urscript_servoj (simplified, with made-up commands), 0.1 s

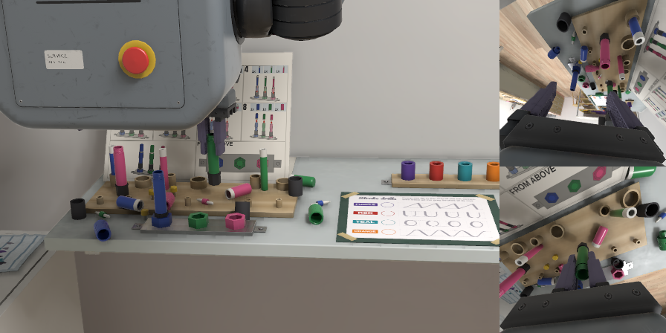R joints 102 2 -124 84 -57 15 3, 500 -6 121, 1 0 -100, -18 -98 0, 22. L joints 100 52 -115 96 -59 41 23, 456 214 198, -27 -55 -79, 90 -43 0, 94. Torso joints 607. Base. Camera -1018 -364 621, 93 17 -33, 17 -98 -4
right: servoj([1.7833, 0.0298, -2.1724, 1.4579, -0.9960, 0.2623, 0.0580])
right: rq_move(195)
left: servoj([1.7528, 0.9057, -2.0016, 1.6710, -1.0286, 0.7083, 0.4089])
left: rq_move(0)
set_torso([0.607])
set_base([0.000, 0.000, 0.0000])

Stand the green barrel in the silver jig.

right: servoj([1.8023, 0.0681, -2.1337, 1.6411, -1.0139, 0.1851, 0.1242])
right: rq_move(214)
set_base([0.000, 0.000, 0.0001])
